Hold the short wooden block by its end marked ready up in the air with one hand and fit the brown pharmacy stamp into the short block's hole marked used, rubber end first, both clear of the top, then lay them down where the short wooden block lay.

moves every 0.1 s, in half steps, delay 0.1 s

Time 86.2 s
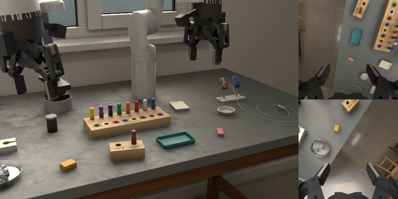C519 R446553409509600502584494447085e377444445 L537553478498599490443507582085e520440555

hold
R506506511501504496500
R518514527502510490500
R529522543503516484500
R538528555504520478500
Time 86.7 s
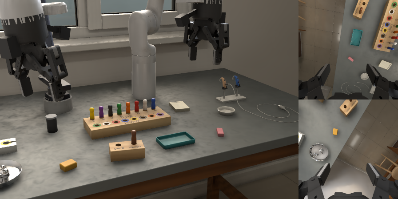C519 R450556415515599503580489441085e376443447 L537553478498599490443507582085e520440555

R541532561504522476500
R540532563504522474500
R542532564507520473500
R541532561510520475460
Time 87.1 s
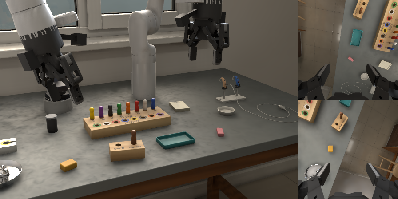C519 R459563428533594502566479428085e374441451 L537553478498599490443507582085e520440555

R539530561512520476460
R539530561514518476460
R537530557516518476466
R536528555516518478500
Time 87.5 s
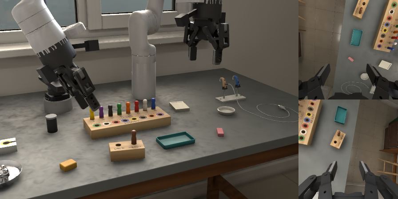C519 R468570441549587506551477417045e376443447 L537553478498599490443507582085e520440555

R534528552518518479500
R532528552519516481500
R531528546519516483500
R532532542521516481500
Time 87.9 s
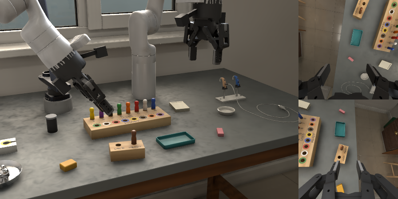C519 R475576452561578510537483409042e380451431 L537553478498599490443507582085e520440555

R531536533523518482500e537582397
R534540528523518482500e548594405
R536542526523518484500e551608403
R526540516518514487500e540602419
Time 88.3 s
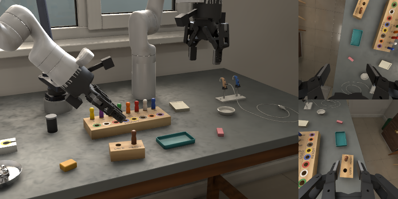C519 R481584458571569513524494403042e386465415 L537553478498599490443507582085e520440555

R517528505512510490500e525578445
R506514503507506495500e511542471
Re502514490
R500500500500500500500
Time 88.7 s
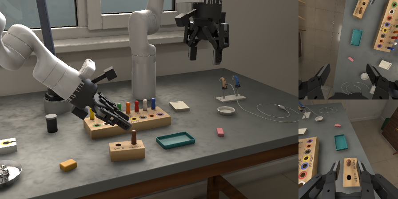C519 R484588459576564514518500402042e392481403 L537553478498599490443507582085e520440555

hold
R504506501
R510520500
R516532503
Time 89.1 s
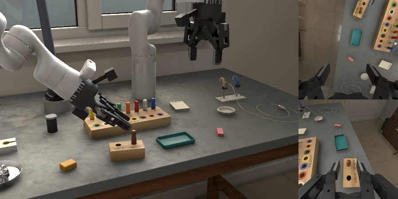C519 R485589459575564514518500402042e393481403 L537553478498599490443507582085e520440555

R518536503
R517534505 L494504497500502502500
R516528503 L483516491497504508500
R512520504500498500460 L470530485495508515500
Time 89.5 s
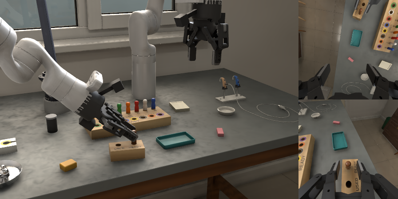C519 R489597460576564514518500402042e401491400 L535555477495599489444507583085e521441554

R506512501500500500460 L461540481492510521500
R502504500500500500460 L455546478492512525500
R500500502500500500471 L451548476492514525500
R500500498 L451546476492514525481
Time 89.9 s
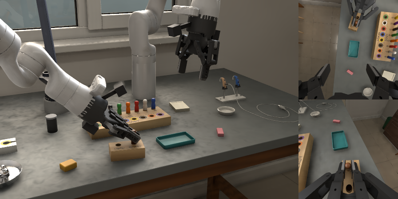C519 R490599460575564514518500402012e402493400 L525564472477596485452502587085e531445549

L451546476490512527500
R500494500 L451548478490512527500
R500476500 L451548478491512527500
R500458500500500502500 L451546476492514525500
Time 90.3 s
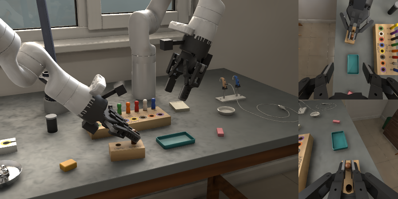C519 R490597460576564514518500402012e401490401 L514575467457589483460499592066e546455542

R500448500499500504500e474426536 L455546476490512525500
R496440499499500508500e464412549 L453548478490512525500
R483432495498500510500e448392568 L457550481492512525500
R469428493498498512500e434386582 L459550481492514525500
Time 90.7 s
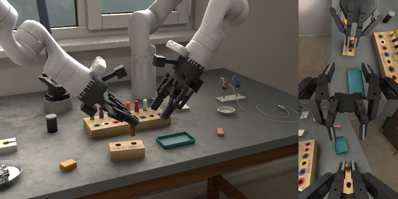C519 R489586460573567513518500402012e396477407 L505584462442580482469499595066e557466536

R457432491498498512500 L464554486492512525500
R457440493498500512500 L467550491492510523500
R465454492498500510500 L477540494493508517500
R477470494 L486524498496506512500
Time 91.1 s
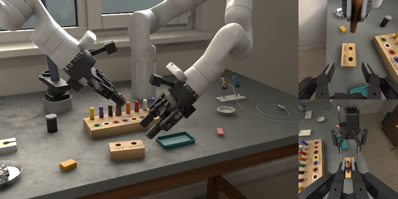C519 R480570458567574512518499402012e379452430 L497596460427566484479500598066e574491528

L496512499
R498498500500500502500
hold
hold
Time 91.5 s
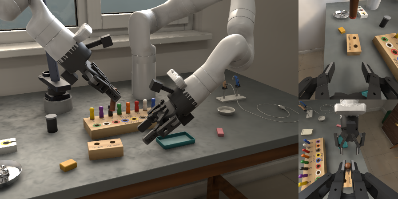C519 R478569458566575512518500402012e377449433 L496597459425564485480500598066e575494527

L475500504500498500500
R496502499 L450502508498496500500
R477504502 L433506511498494500500
R456506507 L436510510
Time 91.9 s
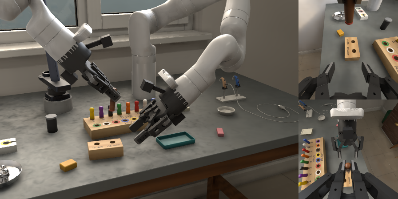C519 R477569458566575512518500402012e377449433 L489598460425564483478500598066e575494526

R450506508500500498500 L446520505500496500500
R454508507 L467532501
R473512506 L480536497
R489512502 L484532497500500500460
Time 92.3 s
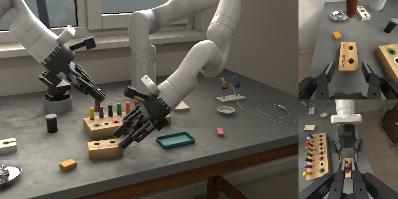C519 R467571460566574512518500402012e369451429 L478604461426564481475500597066e574498521

R498508500 L492520497500500500460
L498508500500500500460
L500500500500500500460
L500500500500500500460
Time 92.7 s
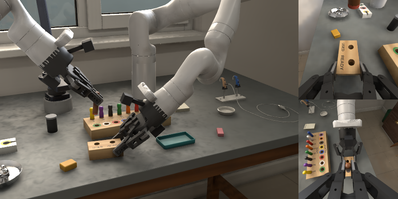C519 R467572460566574512518500402012e370451428 L477607461426564481476500597049e574501519

R500500500 L500500500500500500490
L500496500500500500490
L500474500500500500490
L500450500
L500432500
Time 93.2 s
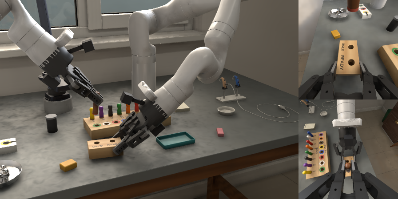C519 R467572460566574512518500402012e370451428 L477605461425564481476500597049e573499520

L500428500e478436525
L500436498
L500452500
L500474500
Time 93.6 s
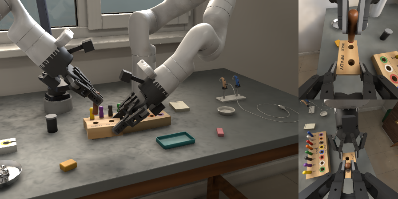C519 R467572460566574512518500402012e370451428 L477589461426565481475500597049e568484526

hold
hold
hold
R500504502
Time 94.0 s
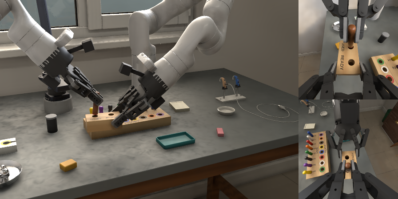C519 R467572460566574512518500402012e370451428 L477587461426564481476500597049e568484526

R500506502500500502500
R500508502
R500506500
R500506500500500498500
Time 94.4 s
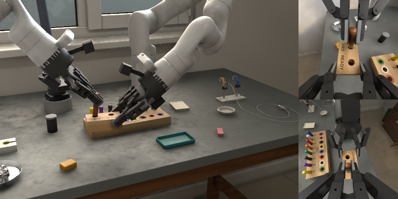C519 R467573460565575512518500402012e372452428 L477587461426564481476500597049e568484526

R498504500501500496500
R496504499501500492500
R496504499502500488500
R498502500502500490500
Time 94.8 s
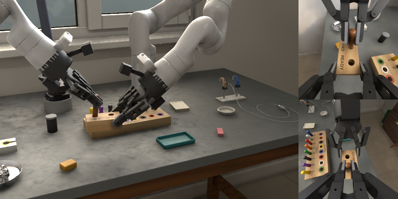C519 R466574460568572512518500402012e370457420 L477587461426564481476500597049e568484526

R500500500
hold
hold
R498504500501500496500
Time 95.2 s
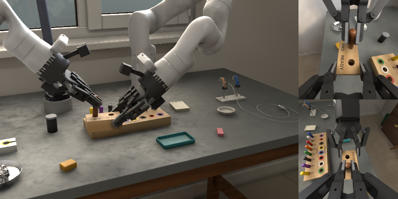C519 R466574460571570513518500402012e370459418 L477587461426564481476500597049e568484526

R496508499502500490500
R496512499502500490500
R498516500503500492500
R500518500e510540463
